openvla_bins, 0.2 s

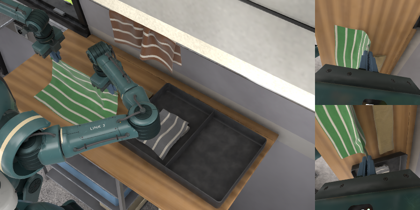R -159 -55 1522, 10 51 85, 60 -71 36, 3. L -379 -177 1621, 11 51 86, 59 -72 35, 3. Base. Camera 1290, 0 -63 -78

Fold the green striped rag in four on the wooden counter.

126 137 136 125 125 130 0 126 137 136 125 125 130 0 128 128 128
